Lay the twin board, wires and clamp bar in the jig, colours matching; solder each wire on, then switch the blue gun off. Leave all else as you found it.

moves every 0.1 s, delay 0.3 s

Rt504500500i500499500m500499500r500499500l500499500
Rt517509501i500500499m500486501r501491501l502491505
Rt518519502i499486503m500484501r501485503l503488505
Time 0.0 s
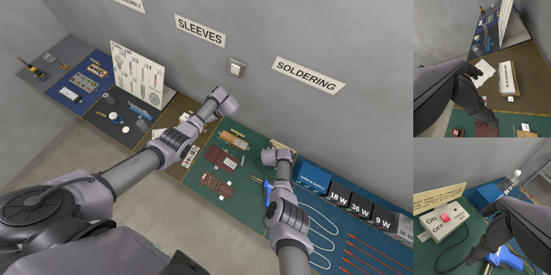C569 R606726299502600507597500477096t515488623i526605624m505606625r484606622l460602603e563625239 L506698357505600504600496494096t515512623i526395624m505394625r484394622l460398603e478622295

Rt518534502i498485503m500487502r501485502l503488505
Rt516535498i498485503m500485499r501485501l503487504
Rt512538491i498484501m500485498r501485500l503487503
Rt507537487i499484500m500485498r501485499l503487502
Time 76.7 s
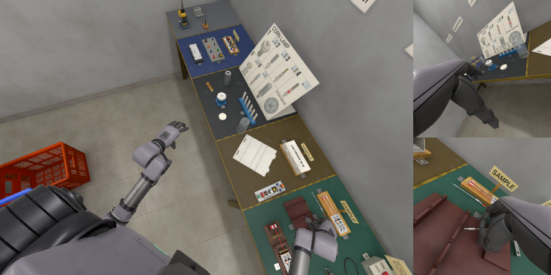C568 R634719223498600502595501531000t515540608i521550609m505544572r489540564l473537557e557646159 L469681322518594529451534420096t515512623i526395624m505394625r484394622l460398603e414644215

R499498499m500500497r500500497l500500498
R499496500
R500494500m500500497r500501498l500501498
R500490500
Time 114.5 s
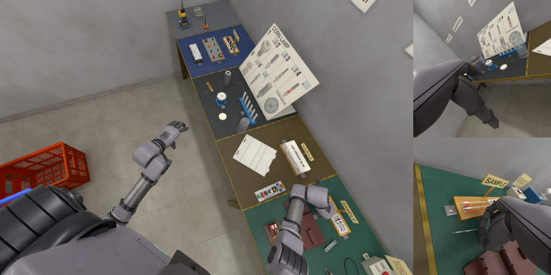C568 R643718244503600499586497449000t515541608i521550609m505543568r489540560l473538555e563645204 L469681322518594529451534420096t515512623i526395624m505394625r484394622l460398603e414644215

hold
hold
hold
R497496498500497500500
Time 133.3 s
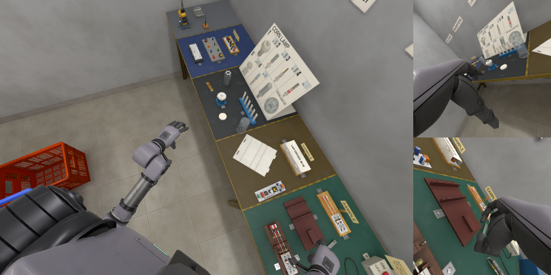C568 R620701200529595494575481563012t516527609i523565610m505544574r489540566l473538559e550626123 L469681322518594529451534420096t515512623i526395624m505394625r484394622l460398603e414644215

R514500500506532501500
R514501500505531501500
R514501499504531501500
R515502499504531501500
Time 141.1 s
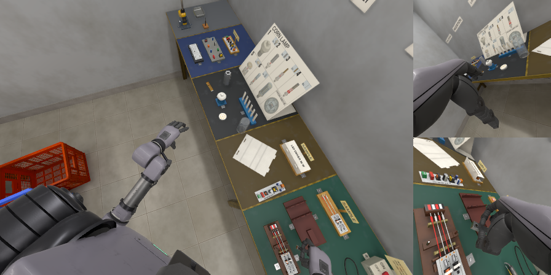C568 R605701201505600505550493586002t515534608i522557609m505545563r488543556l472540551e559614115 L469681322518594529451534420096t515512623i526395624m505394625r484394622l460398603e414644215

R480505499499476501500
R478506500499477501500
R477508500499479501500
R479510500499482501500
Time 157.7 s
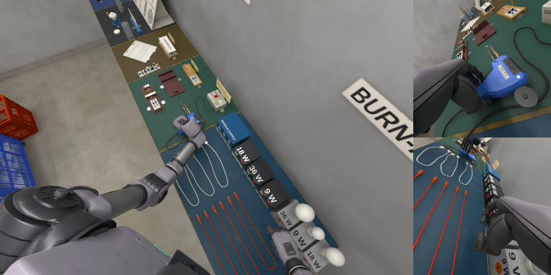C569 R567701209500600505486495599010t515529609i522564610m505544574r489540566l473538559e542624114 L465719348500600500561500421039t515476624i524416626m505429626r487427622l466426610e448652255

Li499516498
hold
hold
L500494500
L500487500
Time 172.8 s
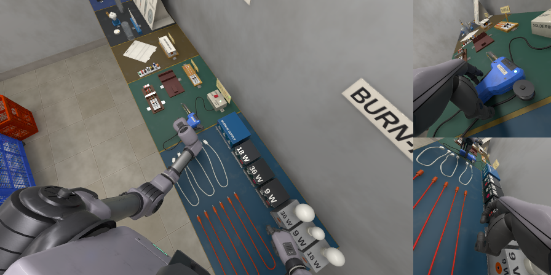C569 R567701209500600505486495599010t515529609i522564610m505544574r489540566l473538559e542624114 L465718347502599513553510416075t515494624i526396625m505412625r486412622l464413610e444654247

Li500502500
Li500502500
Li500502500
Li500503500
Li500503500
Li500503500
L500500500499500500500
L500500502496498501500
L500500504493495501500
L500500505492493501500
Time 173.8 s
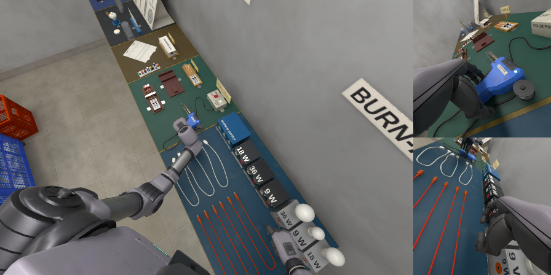C569 R567701209500600505486495599010t515529609i522564610m505544574r489540566l473538559e542624114 L465718347502599513553510416072t515494624i525403625m505412625r486412622l464413610e444654247

L499500504492494501500i500501500
L499500503494496501500i500502500
L500500501i500503500
hold
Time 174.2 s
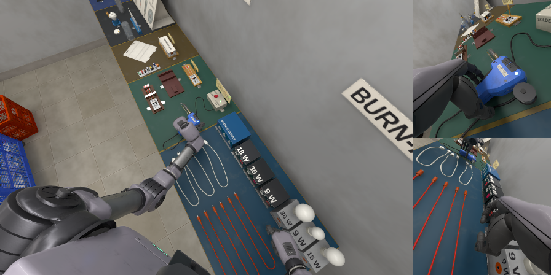C569 R567701209500600505486495599010t515529609i522564610m505544574r489540566l473538559e542624114 L465719348501600505558504419071t515494624i525404625m505412625r486412622l464413610e447653252

Li500503500
Lt500497500i500503500m500502500r500502500l500501500
Lt500494500i499506500m500505500r500505500l501504500
Lt500493500i499506500
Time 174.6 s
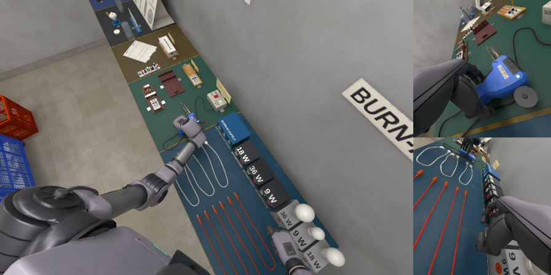C569 R567701209500600505486495599010t515529609i522564610m505544574r489540566l473538559e542624114 L465719348500600500561500421070t515494624i525407625m505412625r486412622l464413610e448652255

Lt500494500i499506500m500505500r500505500l501503500
Lt500495500i500501500m500505500r500505500l501503500
Li500499500m500505500r500505500l501503500
Lt500496500m500505500r500505500l501503500
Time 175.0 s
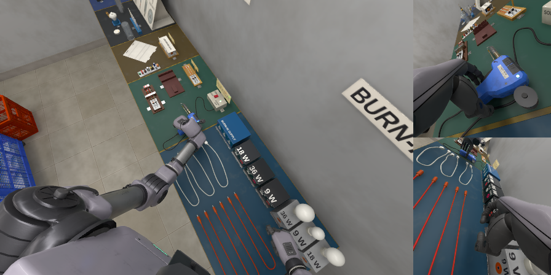C569 R567701209500600505486495599010t515529609i522564610m505544574r489540566l473538559e542624114 L465719348500600500561500421060t515489624i524412625m505416625r486416622l464417610e448652255

Lm500505500r500505500l501503500
Lt500497500m500505500r500505500
Lt500497500m500505500r500505500l501503500
Lm500505500r500505500
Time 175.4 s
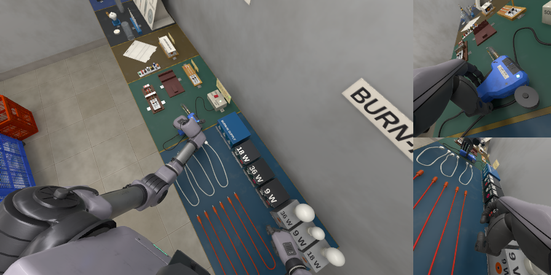C569 R567701209500600505486495599010t515529609i522564610m505544574r489540566l473538559e542624114 L465719348500600500561500421052t515484624i524412625m505422625r486422622l465420610e448652255

Lt500497500m500505500r500505500l501503500
Lt500497500m500505500r500505500
Lt500502500m500502500r500505500l501503500
Lt501488498i499509500m500503499r500496500l500501500
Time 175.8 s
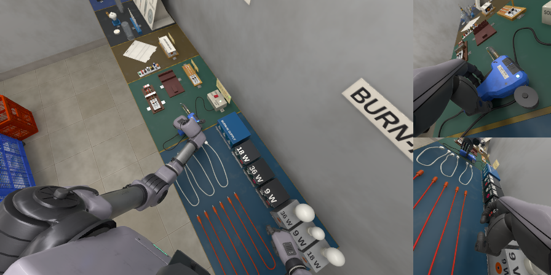C569 R567701209500600505486495599010t515529609i522564610m505544574r489540566l473538559e542624114 L465719348500600500561500421046t515481624i524412625m505428625r487428622l466424610e448652255

Lt502474494i499516500m500506498
Lt503464488i498521498m500509496
Lm500510496r500498500
Lt504466488i499519498m500515495r500502500l500502500
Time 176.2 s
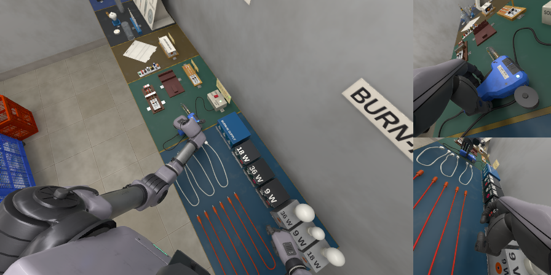C569 R567701209500600505486495599010t515529609i522564610m505544574r489540566l473538559e542624114 L465719348500600500561500421044t515481624i524413625m505431625r487432622l466427610e448652255

Lt505468489m500518495l501503500
hold
Lt505467488m500517494
hold
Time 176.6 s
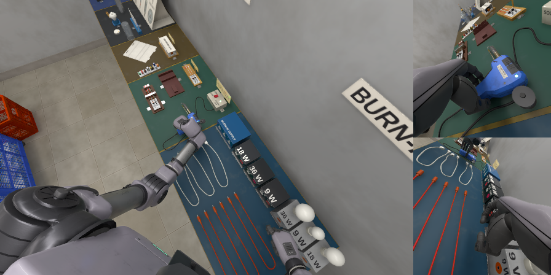C569 R567701209500600505486495599010t515529609i522564610m505544574r489540566l473538559e542624114 L465719348500600500561500421037t514475623i524418625m505428626r487428622l466427610e448652255

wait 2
L500494500
L500488500
L500482501
L498480501
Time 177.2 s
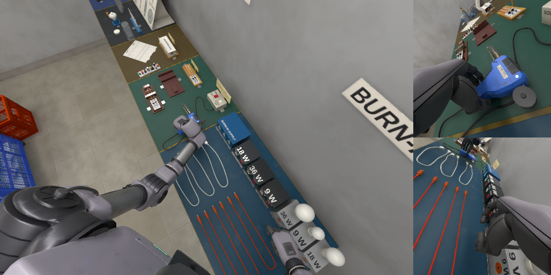C569 R567701209500600505486495599010t515529609i522564610m505544574r489540566l473538559e542624114 L465719348500600500561500421037t514476624i524419625m505429626r487429622l467429610e448652255

L492478503501499496500
L483479504501497492500
L473479507501494485500
L468479508501492480500
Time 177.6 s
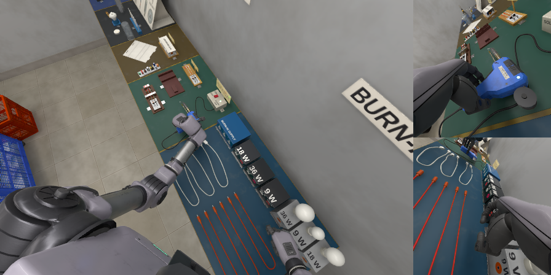C569 R567701209500600505486495599010t515529609i522564610m505544574r489540566l473538559e542624114 L465711348500600500561500421037t515476624i524419626m505429626r487429622l467429610e448653254

L465480509501490476500
L465483508500490474500
L465486508499491473500
L466487508498491472500
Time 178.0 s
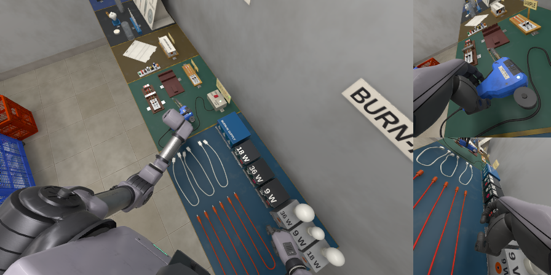C569 R567701209500600505486495599010t515529609i522564610m505544574r489540566l473538559e542624114 L454703351523597503567486427037t515476624i524419626m505429626r487429622l467429610e434654254

L466488508497491472500
L467488508496492472500
L466488508495493472500
L465488509495493474500
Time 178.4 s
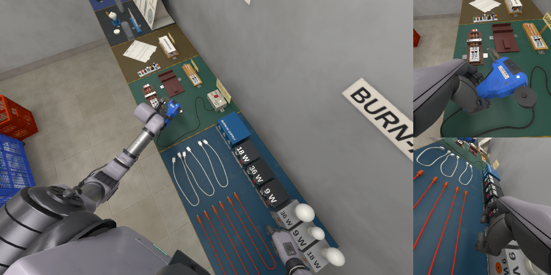C569 R567701209499600505486495599010t515529609i522564610m505544574r489540566l473538559e542624114 L442697354558581506565459436036t515476624i524419626m505429626r487429622l467429610e404648257

L466488509496495479500
L469489508497496483500
L475490507498497488500
L482493506498498493500
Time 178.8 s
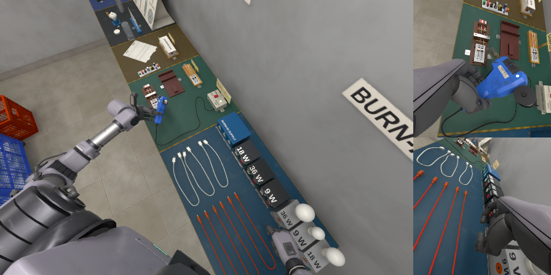C569 R567701209499600505486495599010t515529609i522564610m505544574r489540566l473538559e542624114 L430691357583555509550432446036t515475624i524419626m505429626r487429622l467429610e377629262

L491496503
hold
hold
hold
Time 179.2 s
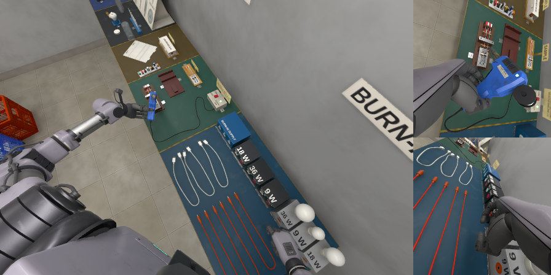C569 R567701209500600505486495599010t515529609i522564610m505544574r489540566l473538559e542624114 L421687360590542510541423450036t515475624i524419626m505429626r487429622l467429610e368616267

L500500501501500500500t505468488m500518494l500499500
hold
hold
Lt503468488
hold
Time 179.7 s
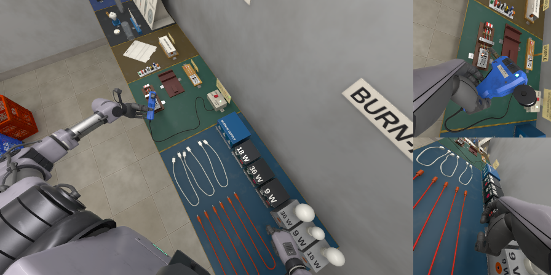C569 R567701209500600505486495599010t515529609i522564610m505544574r489540566l473538559e542624114 L420687360590542510541424450036t516475624i524419626m505429626r487429622l467429610e368615268

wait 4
L499504501
L498509503
L499510503
L500508502
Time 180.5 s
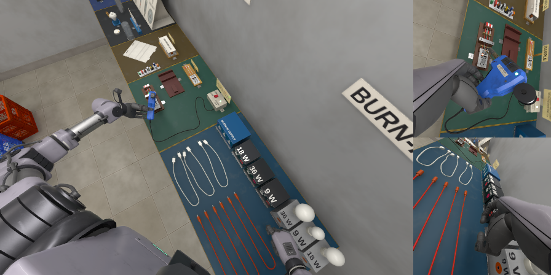C569 R567701209500600505486495599010t515529609i522564610m505544574r489540566l473538559e542624114 L420687360590542510541424450036t517475624i524419626m505429626r487430622l467429610e368615268

L499506501
L499505501
hold
hold
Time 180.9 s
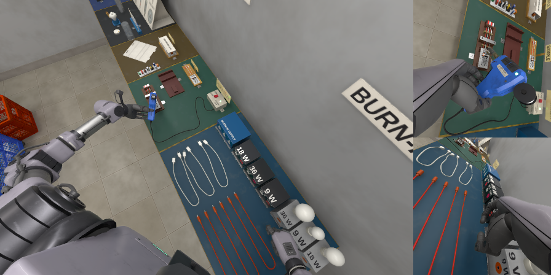C569 R567701209500600505486495599010t515529609i522564610m505544574r489540566l473538559e542624114 L420691361590542510541424450036t517475624i524419626m505429626r487430622l467429610e371619268

hold
hold
L500500500
hold
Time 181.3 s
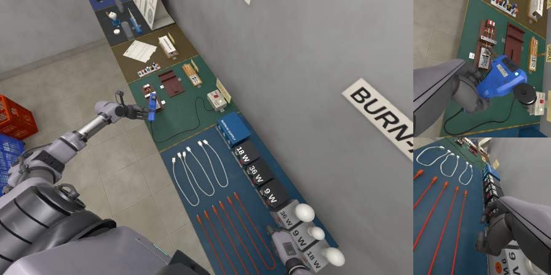C569 R567701209500600505486495599010t515529609i522564610m505544574r489540566l473538559e542624114 L420692361590542510541424450036t517475624i524419626m505429626r487430622l467429610e372621268

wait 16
L500500501
hold
L500499500
L500495500
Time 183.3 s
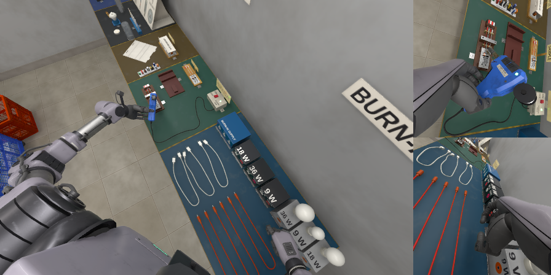C569 R567701209500600505486495599010t515529609i522564610m505544574r489540566l473538559e542624114 L420693361590542510541424450036t517475624i524419626m505429626r487430622l467429610e372621267

L500490501
L502487502
L504488502
L504492502
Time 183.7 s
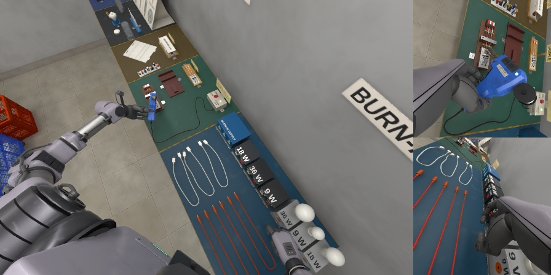C569 R567701209500600505486495599010t515529609i522564610m505544574r489540566l473538559e542624114 L420692361590542510541424450036t517475624i524419626m505429626r487430622l467429610e372620268

L502497501500500499500
L500499500
hold
L500498500
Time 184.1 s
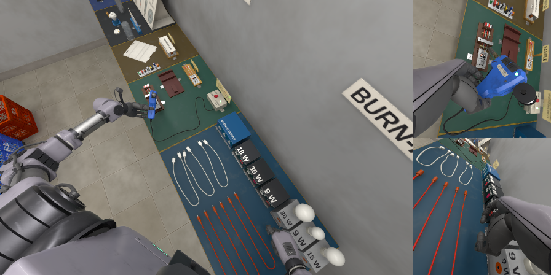C569 R567701209500600505486495599010t515529609i522564610m505544574r489540566l473538559e542624114 L421688361590542510541424450036t517475624i524419626m505429626r487430622l467429610e370618268

L500493501
L502489500501500501500
L510493497501501504500
L522502493502502508500
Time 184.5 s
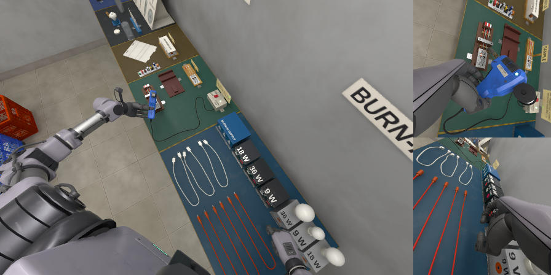C569 R567701209500600505486495599010t515529609i522564610m505544574r489540566l473538559e542624114 L421687361591541510540423450036t517475624i524419626m505429626r487430622l467429610e369617268

L532508490504503514500
L536510489506504519500
L537510490508505524500
L538510490508506527500
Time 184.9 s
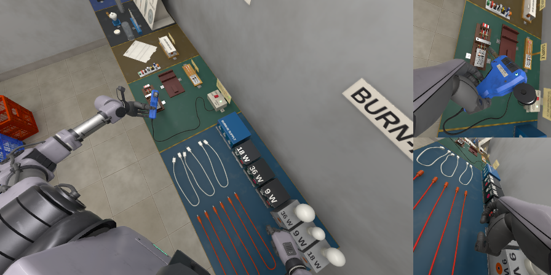C569 R567701209500600505486495599010t515529609i522564610m505544574r489540566l473538559e542624114 L425686360588546509544426449036t517475624i524419626m505429626r487430622l467429610e370618267

L539509490507507529500
L539510490506508529500
L536513490505509529500
L536517489503509529500
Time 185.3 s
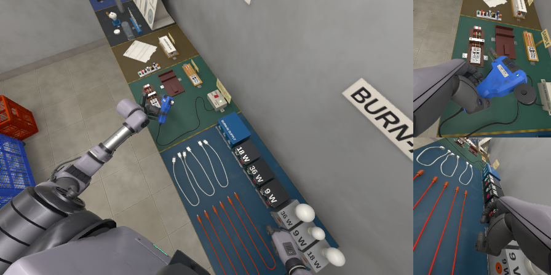C569 R567701209500600505486495599010t515529609i522564610m505544574r489540566l473538559e542624114 L439691356569572509561449439036t517475624i524419626m505429626r487430622l467429610e389639259

L535523490502510529500
L534528491501510528500
L529531492501509524500
L523531494500508519500
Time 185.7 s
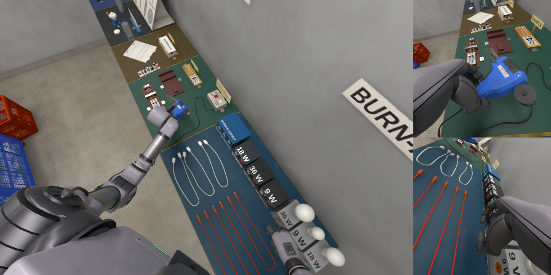C569 R567701209500600505486495599010t515529609i522564610m505544574r489540566l473538559e542624114 L453697351536593508568481429036t516475624i524419626m505429626r487430622l467428610e423653253

L514528496500506513500
L507523498500503506500
L503519499500501502500
L501514500
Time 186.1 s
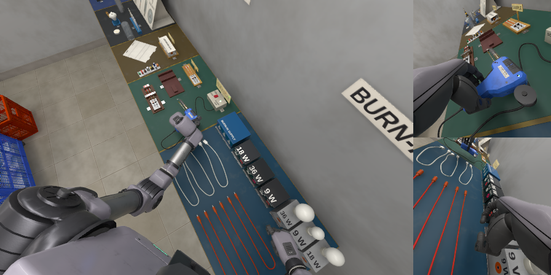C569 R567701209500600505486495599010t515529609i522564610m505544574r489540566l473538559e542624114 L464710348503600506561503421036t516475624i524419626m505429626r487430622l467428610e445654250

L500507501
hold
L500500500
hold
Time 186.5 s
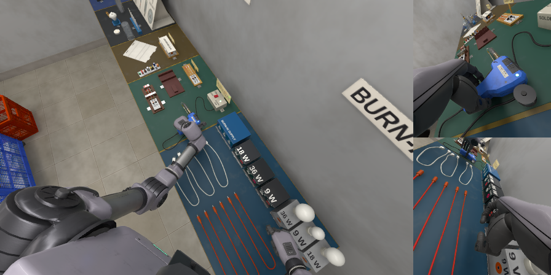C569 R567701209500600505486495599010t515529609i522564610m505544574r489540566l473538559e542624114 L465718347497600506558507419036t516475624i524419626m505429626r487429622l467428610e448653252

hold
L500501500t503475492i499512499m500514496
Lt501491498i500504500m500505499
Lt500501500i500499500m500499500r500499500
Ll500499500
Li500503500m500499500r500498500l500498500
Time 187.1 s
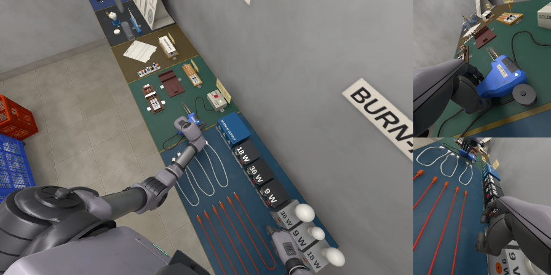C569 R567701209500600505486495599010t515529609i522564610m505544574r489540566l473538559e542624114 L465719347497600506558507419036t516475624i524419626m505429626r487429622l467428610e448653252

Lt500499500m500499500r500498500
Lt500501500i500503500m500497500r500497500l499496500
Lt500507500i500499500m500492500r499492500l499493500
Lt499513500i500496500m500489499r499490500l498492500
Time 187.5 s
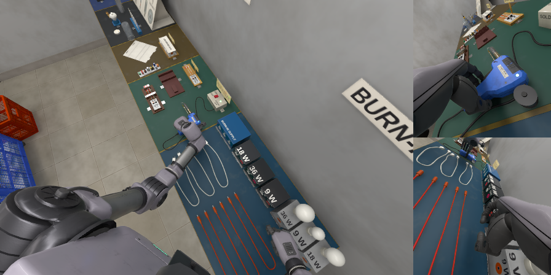C569 R567701209500600505486495599010t515529609i522564610m505544574r489540566l473538559e542624114 L465719348497600506559507419044t516479624i524412626m505428626r487428622l467428610e448653252

Lt499515500i501492500m500489499r499489500l498492500
Lt499509500i501492500
Lt500503500i500497500l499496499
Li500502500
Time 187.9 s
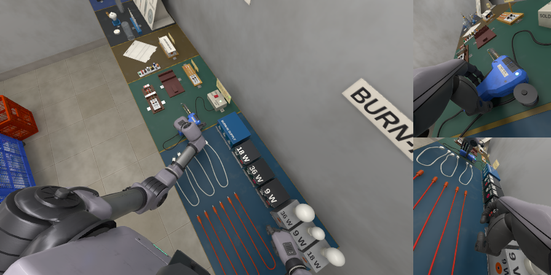C569 R567701209500600505486495599010t515529609i522564610m505544574r489540566l473538559e542624114 L465719347497600506559507419055t516485624i524410626m505420626r486421622l465421610e448653252

Lt500499500i500504500
Li500503500l500499500
Li500503500
hold
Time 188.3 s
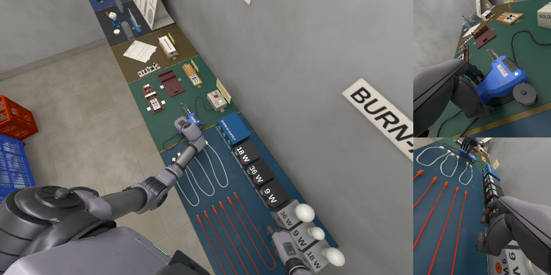C569 R567701209500600505486495599010t515529609i522564610m505544574r489540566l473538559e542624114 L465719347497600506558507419069t515493624i525405626m505413625r486414622l464414609e448653252

Lt500498500i500501500m500502500r500502500l501503500
Lt500495500i500503500m500505500r500505500l501506500
Lt500495500i500504500m500505500
Lt500495500i500504500m500505500r500505500l501505500
Lt500496500i500499500m500505500r500505500l501505500
Lt500496500m500505500r500505500l501505500
Lt500496500m500505500r500505500l501505500
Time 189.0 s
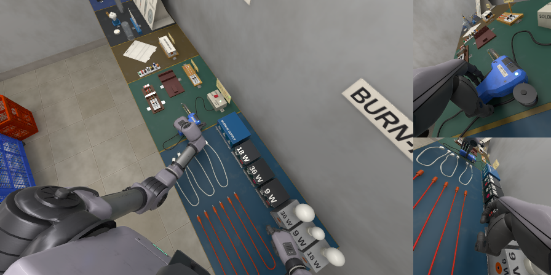C569 R567701209500600505486495599010t515529609i522564610m505544574r489540566l473538559e542624114 L465719347497600506558507419060t515489624i524410626m505417625r486418622l465419609e448653252

Lt500496500m500505500r500505500l501505500
Lt500496500m500505500r500505500l501505500
Lt500496500m500505500r500505500l501505500
Lt500496500m500505500r500505500l501505500
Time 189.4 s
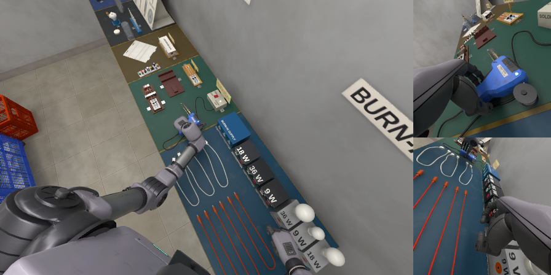C569 R567701209500600505486495599010t515529609i522564610m505544574r489540566l473538559e542624114 L465719347497600506558507419053t515485624i524409626m505423625r487423622l466425609e448653252

Lt500496500m500505500r500505500l501505500
Lt500500499m500501500r500496500l499494500
Lt501487497i499507500m500504498r499493500l498491500
Lt502473493i499515500m500507497
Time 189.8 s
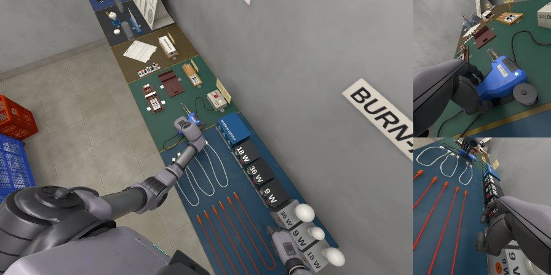C569 R567701209500600505486495599010t515529609i522564610m505544574r489540566l473538559e542624114 L465719347497600506558507419046t515480624i524409626m505429626r487430622l467431609e448653252

Lt503465488i499519499m500510496
Li499519499m500511496
Lt504468488i499519498m500516495r500503500l501503500
Lm500519494
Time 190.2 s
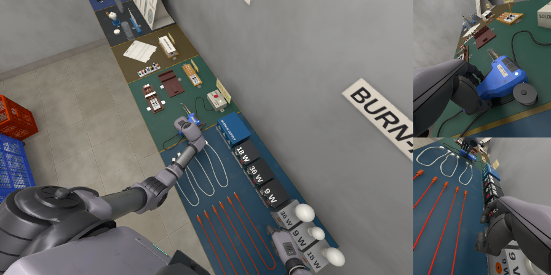C569 R567701209500600505486495599010t515529609i522564610m505544574r489540566l473538559e542624114 L465719347497600506558507419042t515477624i524411626m505429625r487425622l466425609e448653252

hold
Li499515499
hold
hold
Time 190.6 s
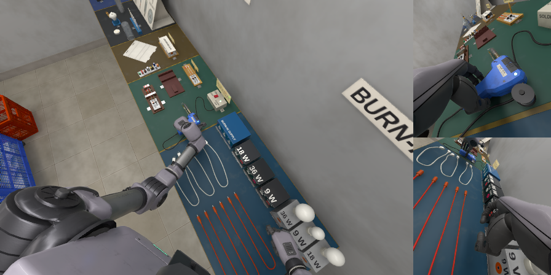C569 R567701209500600505486495599010t515529609i522564610m505544574r489540566l473538559e542624114 L465719347497600506558507419038t514474623i524416625m505428626r487427622l466426609e448653252

L500493500
L500487500
L500482500
L498480501
L492478503500498496500
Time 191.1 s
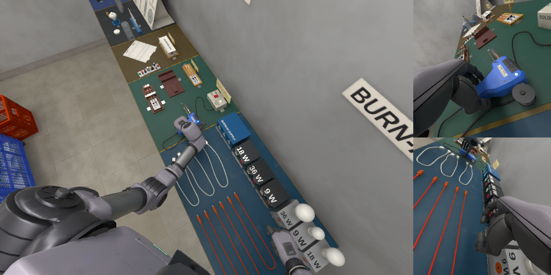C569 R567701209500600505486495599010t515529609i522564610m505544574r489540566l473538559e542624114 L465717347497600506558507419038t514475624i524416626m505428626r487427622l466427609e448653252

L483478506501496491500
L473478509501494484500
L468478510500492478500
L465479511499491474500
